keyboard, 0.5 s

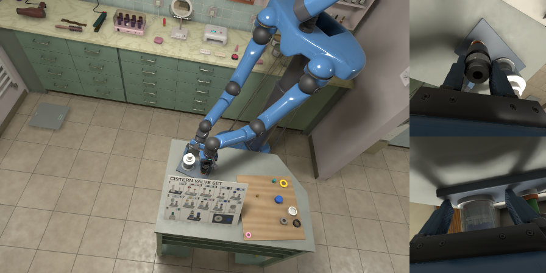R 125 1403 750, -28 69 -67, 92 0 -38, 94. L 198 1310 677, 0 100 0, -98 0 -18, 44. Base. Camera 2287, 12 83 55, 99 -15 0

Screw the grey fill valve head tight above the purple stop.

L> e13 x5
